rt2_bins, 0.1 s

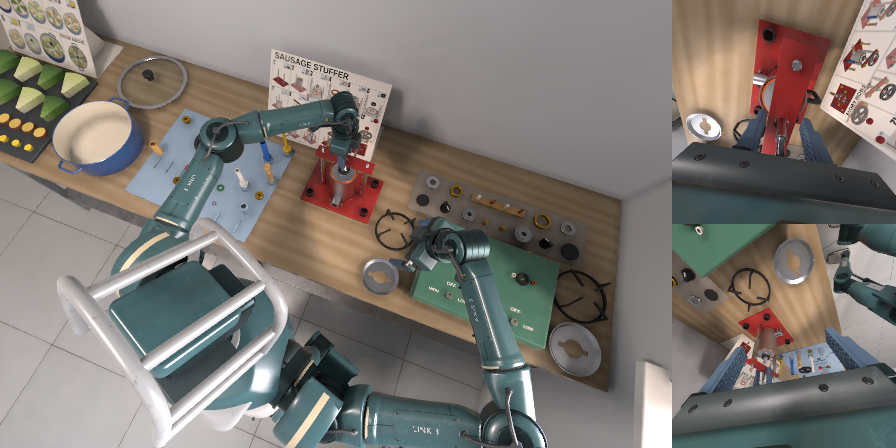R 441 -185 325, 10 41 -91, -100 2 -10, 110. L 598 114 222, 1 -7 -100, 97 26 -1, 46. Base. Camera 135 -178 1081, 30 20 -93, 60 -80 2

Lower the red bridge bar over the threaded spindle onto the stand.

0 128 128 128 128 128 128 0 128 128 128 128 128 128 147 128 128 128
